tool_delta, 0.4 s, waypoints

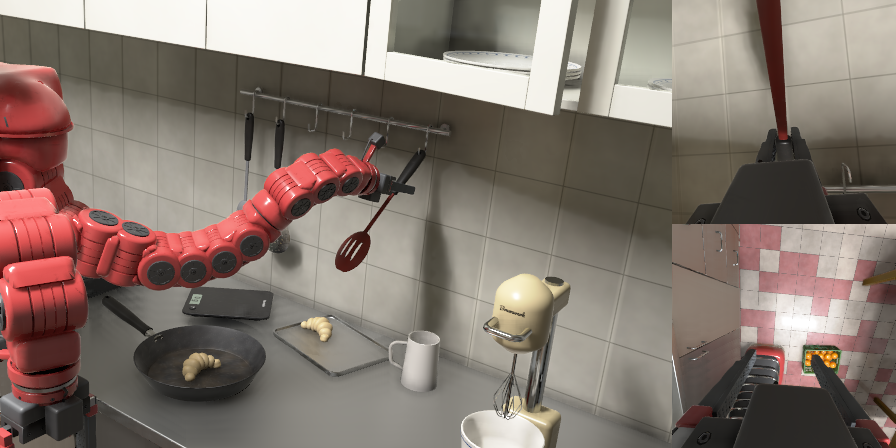R -269 573 703, 0 100 0, -58 0 -81, 80. L 180 445 1606, 63 29 72, -75 0 66, 20. Camera 862, 2 32 95, 100 -7 0

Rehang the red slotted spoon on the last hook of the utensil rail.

R500500500500500500500 L502498512503485497481
